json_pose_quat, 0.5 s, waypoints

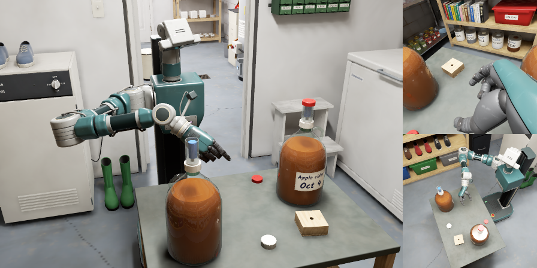R 472 85 208, -17 69 -71, 97 25 1, 41, tips 15 8 124, 15 85 125, 6 44 74, -10 40 66, -21 39 59. Base. Camera 1525 -220 792, -88 20 -43, 23 97 -1
{"arm": {"position": [0.472, 0.085, 0.208], "rotation": [0.298, -0.564, -0.732, -0.239], "gripper": 0.041, "thumb": [0.015, 0.008, 0.124], "index": [0.015, 0.085, 0.125], "middle": [0.006, 0.044, 0.074], "ring": [-0.010, 0.040, 0.066], "little": [-0.021, 0.039, 0.059]}, "base": [0.000, 0.000, 0.000]}

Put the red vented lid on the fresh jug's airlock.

{"arm": {"position": [0.391, 0.215, 0.083], "rotation": [0.337, -0.366, -0.855, -0.147], "gripper": 0.042, "ring": [-0.010, 0.040, 0.065]}}
